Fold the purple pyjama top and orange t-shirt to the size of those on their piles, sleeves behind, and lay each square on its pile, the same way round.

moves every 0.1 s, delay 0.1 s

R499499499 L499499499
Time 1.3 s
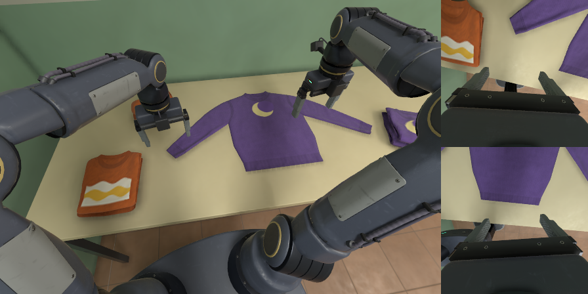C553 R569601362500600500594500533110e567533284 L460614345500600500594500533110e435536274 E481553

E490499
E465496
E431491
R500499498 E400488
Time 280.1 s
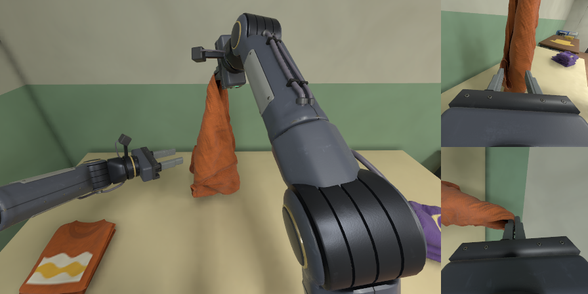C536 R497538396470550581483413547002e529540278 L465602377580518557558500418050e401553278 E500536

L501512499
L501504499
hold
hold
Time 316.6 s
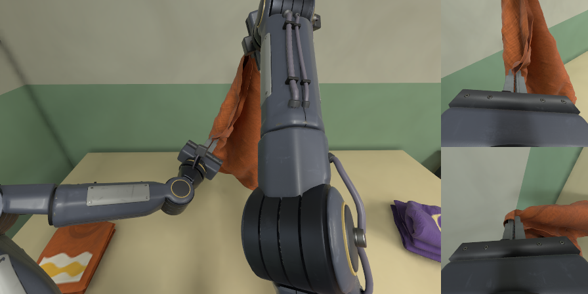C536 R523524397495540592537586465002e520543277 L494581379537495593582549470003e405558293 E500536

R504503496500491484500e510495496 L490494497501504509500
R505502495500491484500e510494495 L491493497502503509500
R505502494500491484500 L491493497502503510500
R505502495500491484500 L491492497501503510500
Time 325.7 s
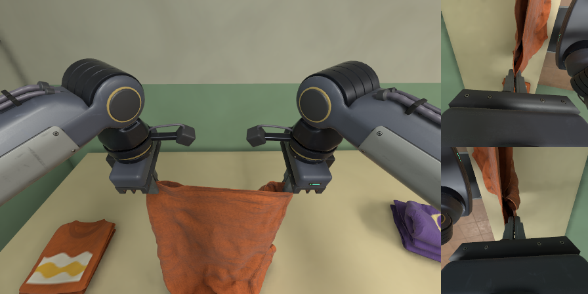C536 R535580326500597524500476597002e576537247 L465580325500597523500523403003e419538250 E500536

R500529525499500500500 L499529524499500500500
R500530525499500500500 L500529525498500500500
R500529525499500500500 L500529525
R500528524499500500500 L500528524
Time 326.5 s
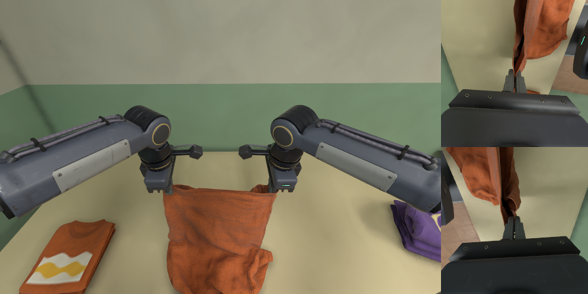C536 R535605347500598520499480598002e587546277 L465605347500598519500519402003e423539269 E500536

R500527525 L500527525500500500500
R500528526 L500528526499500500500
R500527526500500500500 L500528526
R500526526 L500527525
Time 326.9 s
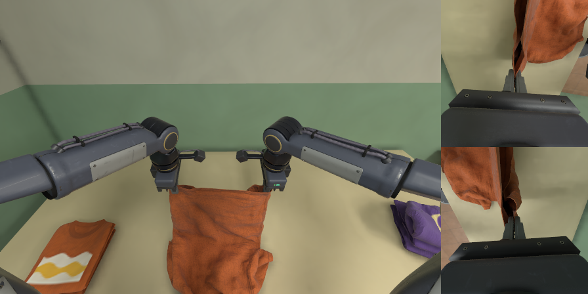C536 R535619360500598519500481598002e587553290 L465619359500598518500518402003e425542282 E500536

R500526526499500500500 L500526525500500500500
R500526526e499521529 L499526526
R500527526 L499527526
R500527526 L500528526500500500500
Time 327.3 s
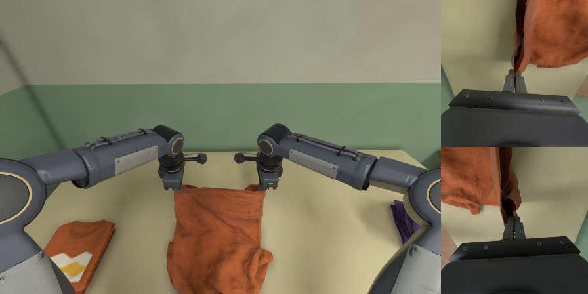C536 R535629370500598518500482598002e587561302 L464629369500598517500517402003e428548294 E500536

R499526526 L500527526
R500527526 L500527527
R500527527 L499527527
R500525527 L500526526
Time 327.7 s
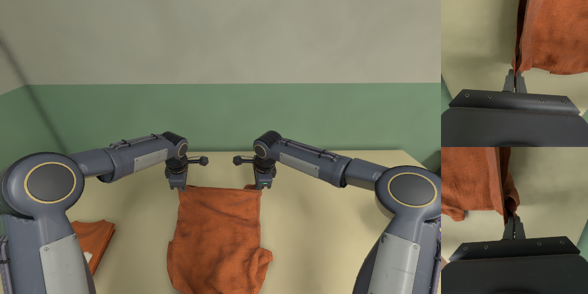C536 R535641382500598518500482598002e584569311 L465641381500599517500517401003e430556305 E500536

R500526528 L500526527
R500525528 L500525528
R500525528 L499524528
R500523528502500500500e489527519 L500523528502500500500
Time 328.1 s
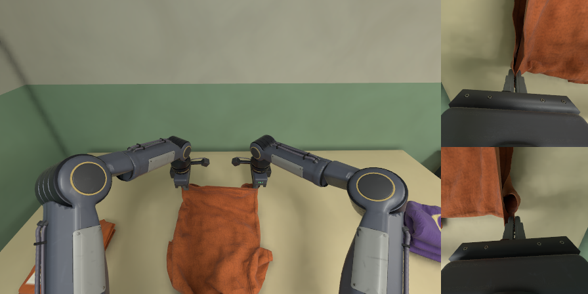C536 R535652394500598518500482598002e579579320 L465652393500599517500517401003e434566316 E500536

R500522529503500500500e489528517 L500523529503500500500
R500521530504500500500 L500522530504500500500
R499520530504500500500 L499521529505500500500
R499516524504500500500 L499516524504500500500
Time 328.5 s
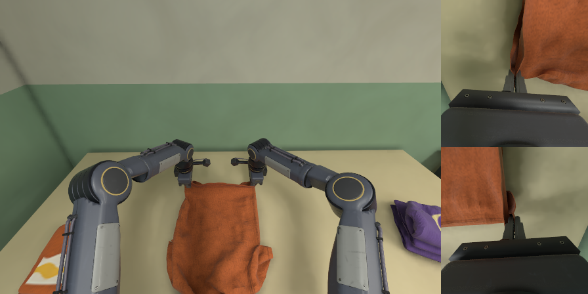C536 R535661407500598522500478598002e573590327 L465662406500598521500521402003e437577324 E500536

R500511517503500500500 L500511517503500500500
R501505508502500500500 L500504508
L500500502
hold
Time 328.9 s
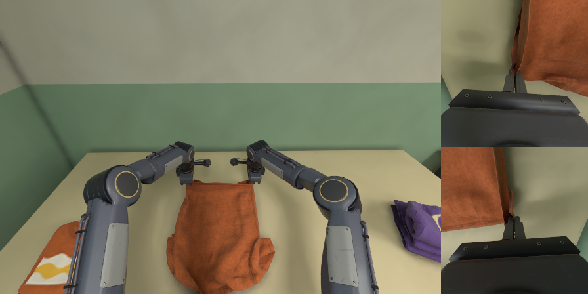C536 R535665412500597525500475597002e571593328 L465665411500597524500524403003e439582327 E500536

hold
hold
hold
E500507
E500528
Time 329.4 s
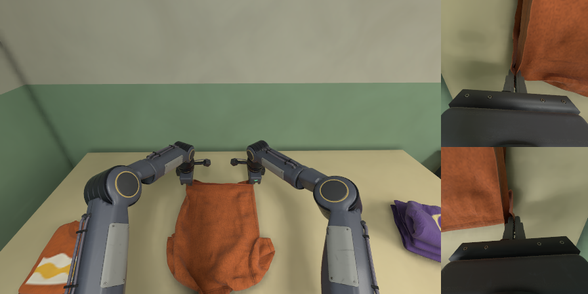C536 R535664412500597525500475597002e571593329 L465665411500597524500524403003e439582327 E500536

E500554
E500572
E500568
E500545
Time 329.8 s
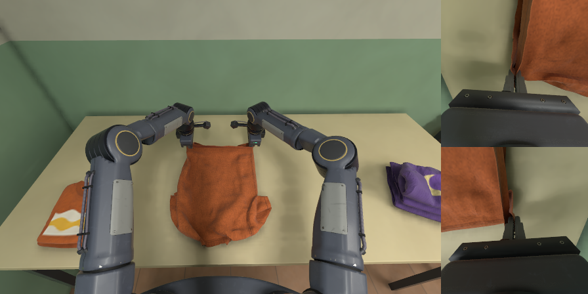C552 R535659415500597525500475597002e571588332 L465659414500597524500524403003e439576330 E500552

hold
hold
hold
hold
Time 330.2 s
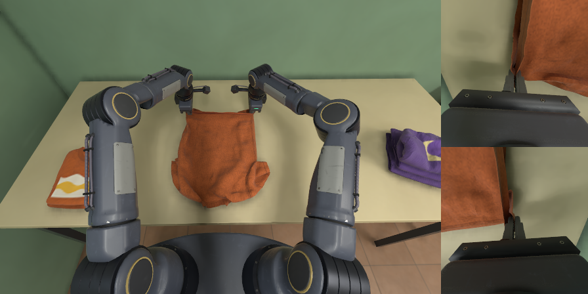C555 R535658416500597525500475597002e571587333 L465659415500597524500524403003e439576331 E500554

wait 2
R499501501 L500501501501500500500
R499503504501500500500 L499503505
R500506507502500500500 L498506509502500500500
R500508509503500500500 L498508511503500500500
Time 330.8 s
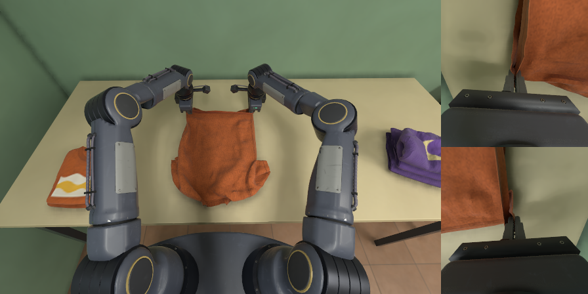C555 R535660418500597526500474597002e570589334 L465661418500597526500526403003e440578332 E500554

R500510510 L499510512503500500500
R500510511502500500500 L500510512503500500500
R500508509502500500500 L500508509
R499506506502500500500 L500505506502500500500
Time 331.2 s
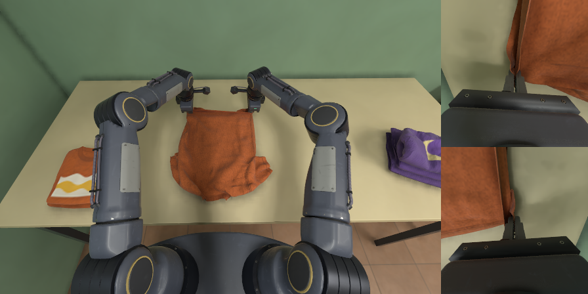C555 R535665423500596529500471596002e567593335 L464665423500596529500529404003e441583334 E500554

R500502502 L500502502
hold
hold
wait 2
R500499500500500500510 L500499500500500500507
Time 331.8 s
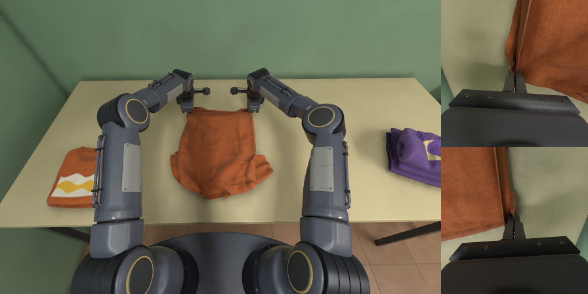C555 R535665423500596529500471596002e567594336 L464665423500596530500530404003e442584335 E500554

R500500501500500500519 L500499501500500500518
R500499503502500500500 L500499503501500500500
R500498505503500500514 L500498505503500500511
R501495508506500500500 L500496508505500500500
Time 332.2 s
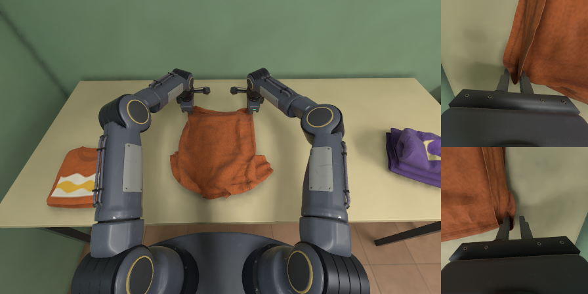C555 R535665426500595532500468595022e566594336 L464665425500595532500532405022e442585335 E500554

R500493509507500500500 L500493509507500500500
R501491506505500500500 L499491506
R500490501 L499490501
R500489499 L499489499501500500500
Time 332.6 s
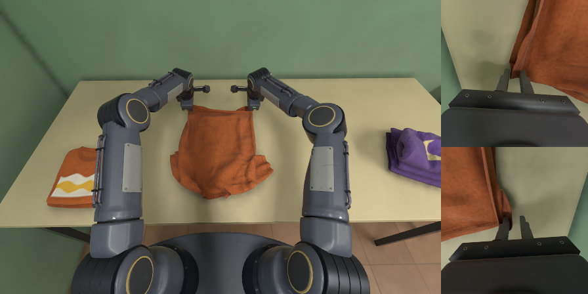C555 R535662428500593537500463593022e567593335 L464662428500593537500537407022e442583334 E500554

R501487498 L499487498
R502486498 L498487498
R502485497 L498485498
R502484497 L497484497
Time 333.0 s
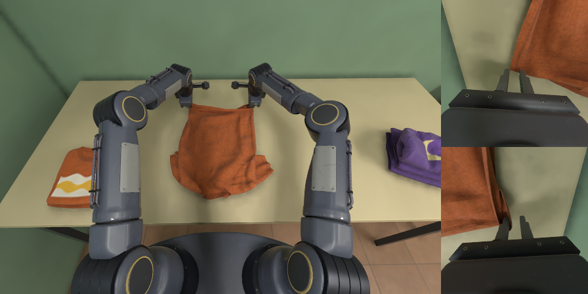C555 R536656427500593537500463593022e568590334 L463656428500593538500538407022e441580333 E500554

R503483497 L497483497
R502485497 L498485496
R501489497e502500499 L499489497
R501493498 L499494498
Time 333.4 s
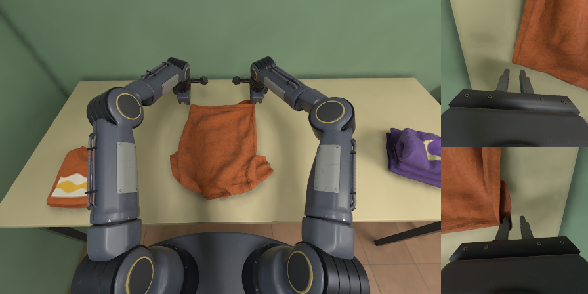C555 R536651427500593537500463593022e569587333 L463651427500593537500537407022e440576332 E500554

hold
hold
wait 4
R499504498499500500500
R498509498498500500500
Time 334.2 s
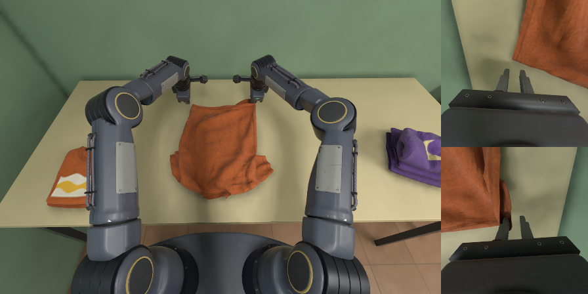C555 R537651427500593537500463593022e569587334 L463650427500593537500537407022e440576332 E500554

R497514497497500500500
R497516495496500500500
R496516492495500500500
R495513491495500500500
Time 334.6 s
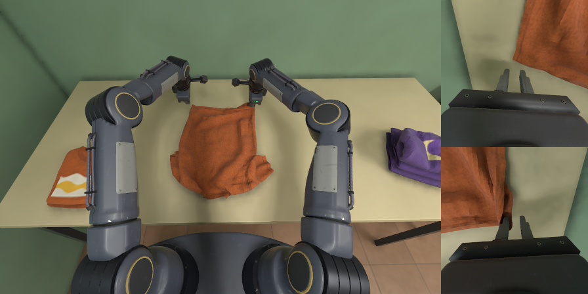C555 R536657426500595532500468595022e567591335 L463650427500593537500537407022e440576332 E500554

R494511488494500500500
R495507486494500500500
R497496486495500500500
R499487486495500500500
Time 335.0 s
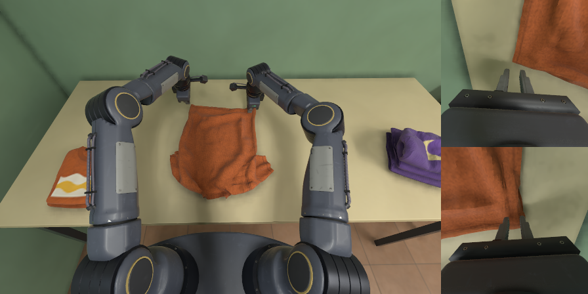C555 R533661421500597524500476597022e566592335 L463650427500593537500537407022e440576332 E500554

R499482488496500500500
R499481490497500500500
R500481492
R501481492499500500500
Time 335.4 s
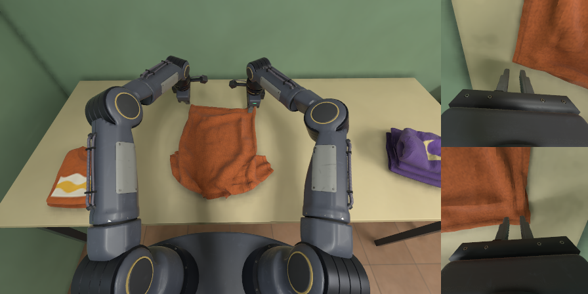C555 R533653416500598519500481598022e566587334 L463650427500593537500537407022e440576332 E500554

R501482493
R501482494499500500500
R501484495
R501488497
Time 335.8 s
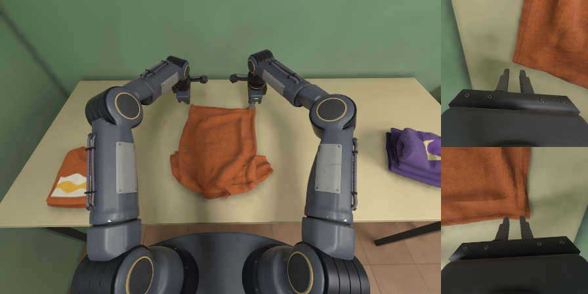C555 R534646414500598518500482598022e567583332 L463650427500593537500537407022e440576332 E500554

R500493498
hold
hold
hold
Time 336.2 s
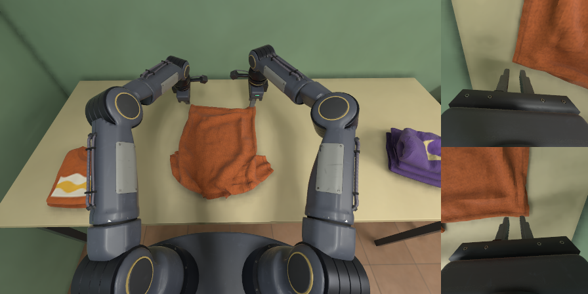C555 R534644414500598518500482598022e567582332 L463650427500593537500537407022e440576332 E500554

R501498490499500500503 L500495488498500500503
R501497479498500500500e514494495 L500490476496500500504
R502495467497500500500 L499485462493500500500
R502495460496500500504 L499484454491500500503
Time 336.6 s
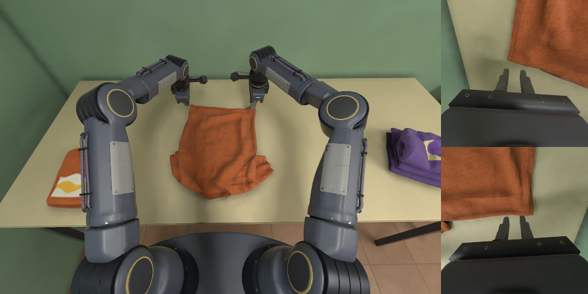C555 R534643407500599515500485599023e573578329 L462647418500595532500532405026e437569327 E500554

R502495456495500500500 L498485449490500500500e485473480
R501495455495500500500 L498487447490500500500e485476480
R501497456495500500500 L497492448490500500500
R502498456495500500500 L498495448490500500500
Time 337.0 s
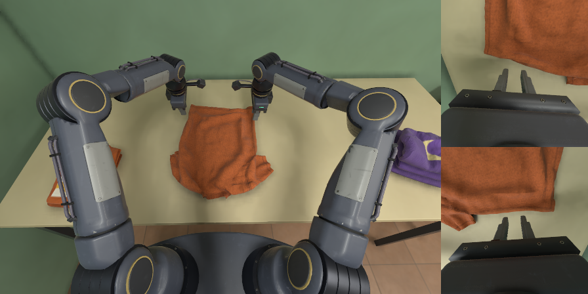C555 R535642389500600509500491600026e581570321 L461642397500598519500519402027e431558318 E500554

R502499455496500500500e517486482 L498497446491500500500
R502500455497500500503 L498499447493500500503
R502501455497500500500 L497500446494500500500
R501501456497500500500 L497501448494500500500
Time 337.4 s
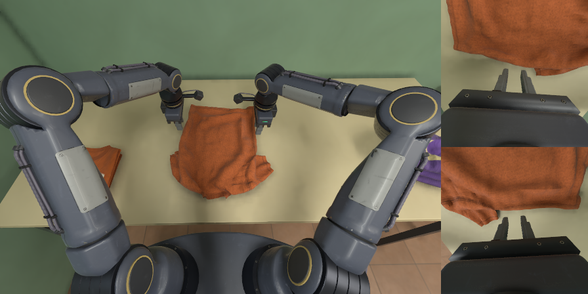C555 R535642368500600504500496600029e588563313 L460642372500600508500508400030e427549308 E500554

R501503455496500500500 L497503447494499500500
R502504457e510490483 L497504449494499500500
R502503464498500500500 L497504458495500500500
R501502474498500500500 L498504469
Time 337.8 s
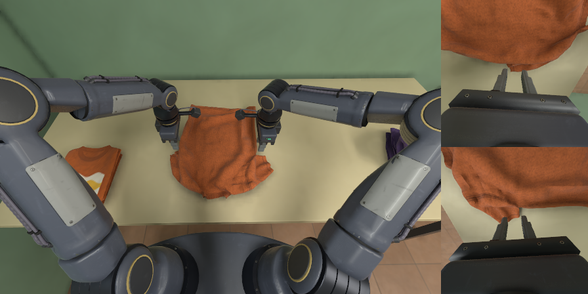C554 R536644353500600501500499600029e592557305 L459643355500600501500501400030e424543298 E500554

R500501487 L499502484498500500500
L499500494499500500500
hold
hold
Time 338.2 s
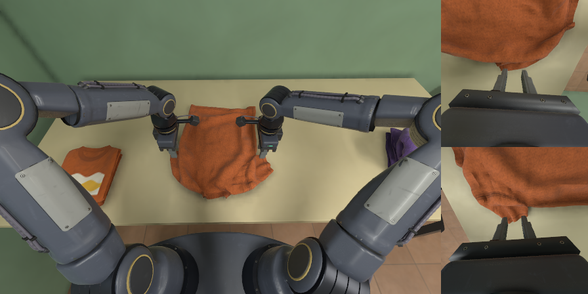C554 R536644350500600500500500600029e592557303 L459644351500600500500500400030e423542296 E500554

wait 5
R504504497 L497504502
R508509495 L493509504
R513516494 L489516505
R515520493 L487521505
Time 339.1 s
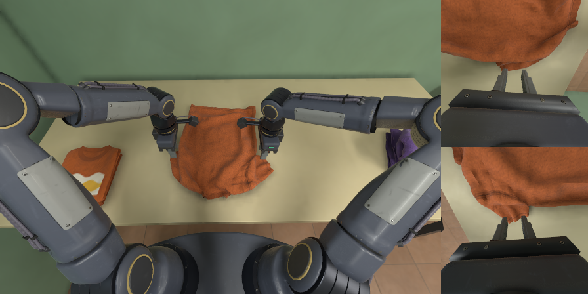C554 R539648348500600500500500600029e594557303 L456648352500600500500500400030e423543298 E500554

R513524493500499500500 L489524505
R509525494 L492525503
R506526496 L495526501
R504526498 L497526500
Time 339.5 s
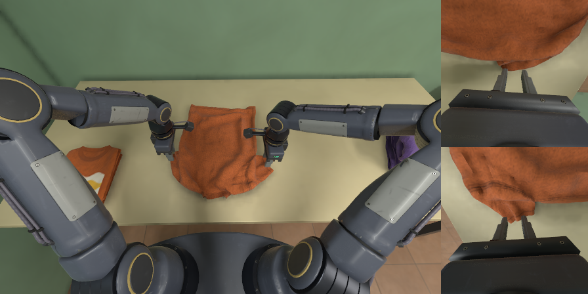C554 R543659346500600499499501600029e596561304 L453659354500600500500500400030e422548304 E500554

R502522499 L498522500
R501517498e503511508 L499517499
R500508498501500500500 L500508499
R500502499
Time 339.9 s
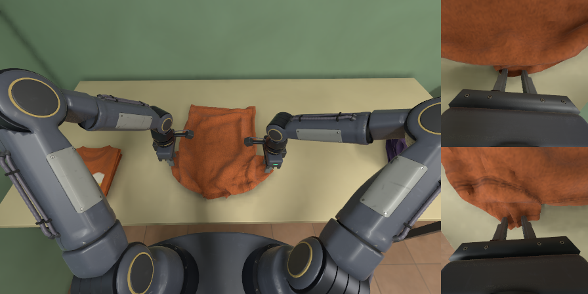C555 R544666346500600499499501600029e597565307 L452666354500600500500500400030e423551308 E500554

hold
hold
L500500500
R500500499 L500501499
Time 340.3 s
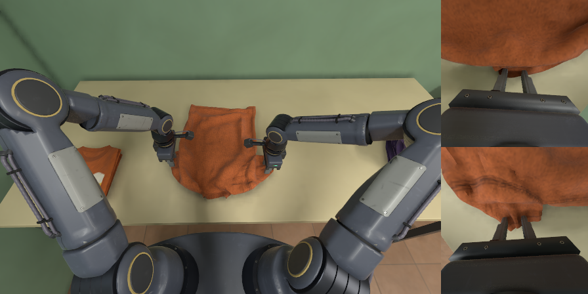C554 R544666346500600500499500600029e597565307 L452666354500600500500500400030e423551309 E500554

R500501499 L500502499
R500502499 L500502499
L500502499
R500501499 L500502499
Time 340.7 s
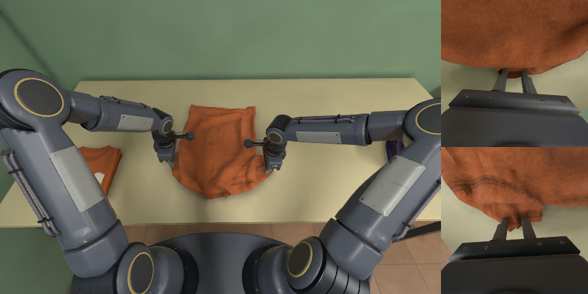C554 R544667346500600500499500600029e597565308 L452667354500600500500500400030e423551309 E500554

R500501499500500500496 L500502499500500499495
R500501499 L499502499
R500501499500500500496 L499502499500500500500
R500502499
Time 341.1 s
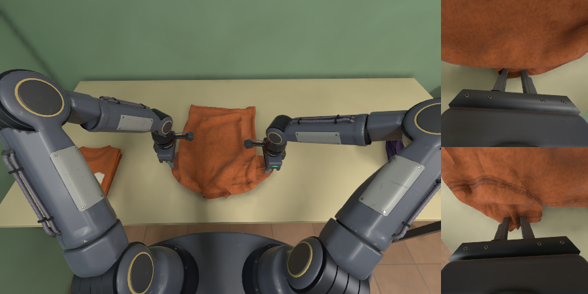C554 R544667346500600500499500600025e597565308 L452668354500600500500500400025e422552309 E500554

hold
R500501499
R500501499500500500495 L500502499500500500495
hold
hold
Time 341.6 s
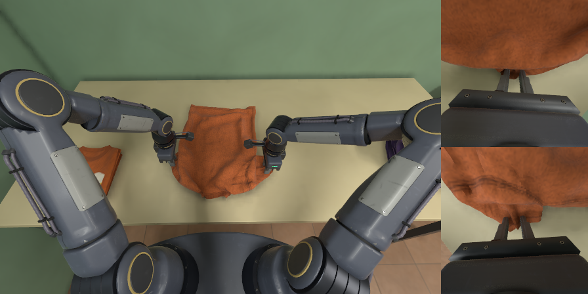C554 R544667346500600501499499600025e597565308 L452668355500600500500500400020e422552310 E500554

L500501499
hold
hold
R500501499499500500496 L499501498500500500496
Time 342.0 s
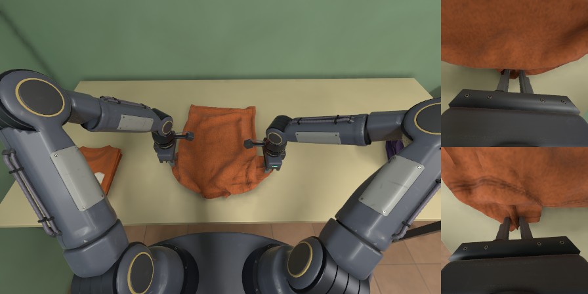C554 R544667346500600501499499600021e597565308 L452668354500600500500500400020e423552310 E500554

hold
L500502499
R500502498
hold
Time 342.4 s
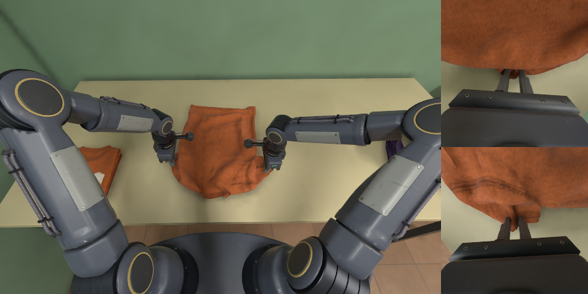C554 R544667346500600500499500600017e597565308 L452668355500600500500500400017e422552310 E500554

hold
R500501499500500500495 L499501498500500500496
hold
hold
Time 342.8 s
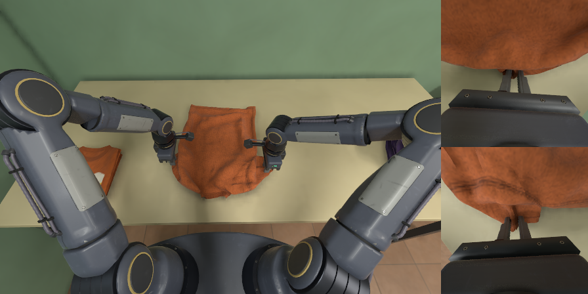C554 R544667346500600500499500600017e597565308 L452668354500600500500500400013e422551309 E500554

R500502498
L500502499
R500501498
R500501498500500500497 L499501499499500500496
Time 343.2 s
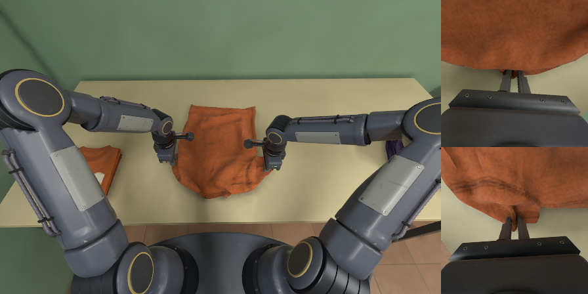C554 R544667346500600500499500600009e597565308 L452668354500600500500500400013e423552309 E500554

R500501499500500500497
R500502499 L499502499500500500500
hold
R500501498499500500495 L500501498500500500495
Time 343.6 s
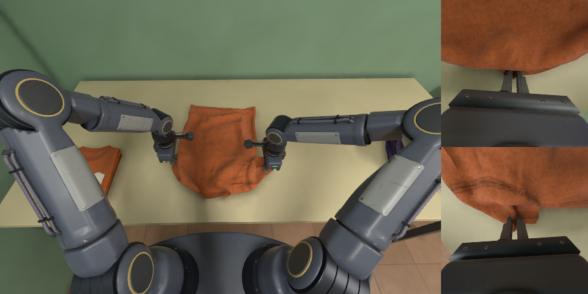C554 R544667346500600501499499600009e597565308 L452668355500600500500500400008e422552310 E500554

R500501498499500500495
hold
L500502499
R500502499
R500502499500500500490
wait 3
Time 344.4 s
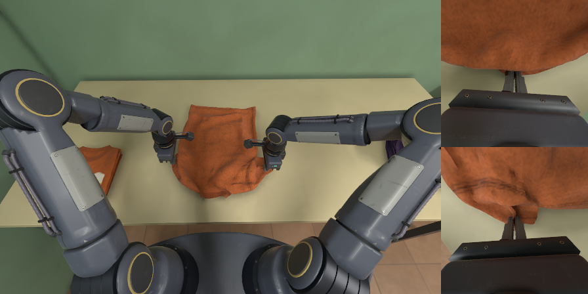C554 R544667346500600500499500600004e597565308 L452668355500600500500500400003e422552310 E500554

hold
hold
R501497498 L497497498500498500500
R502492497500501501500 L494492497500496500500
R504487496 L491486495500494501500
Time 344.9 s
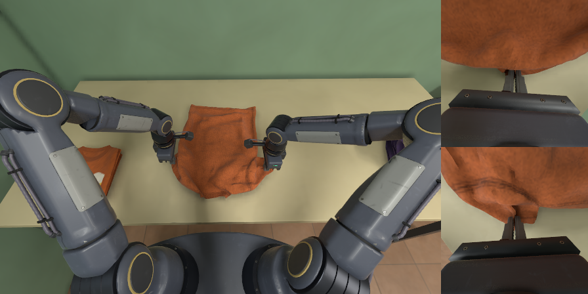C555 R544666346500600500500500600003e597564306 L451666354500600500503500400003e422551308 E500554

R506484495500501500500 L489483492500493501500
R507484494500502500500 L488484490500490500500
R509486492499503500500 L487486488499487500500
R511488490499503500500 L487488485500485500500
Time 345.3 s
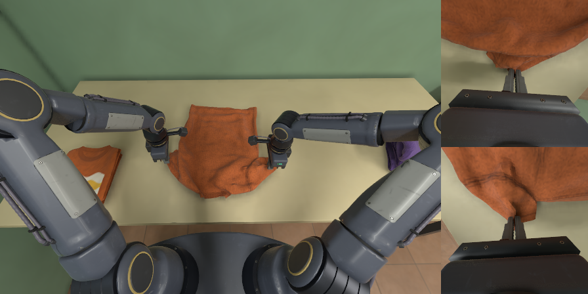C554 R547660344499600500502500600003e598559301 L446660350500600500517500401003e420546301 E500554

R511490489500503500500 L488490481500485500500
R510493488500504500500 L489492480500485500500
R510495487500505500500 L490495479500484500500
R510497486500505500500 L493497478500483500500
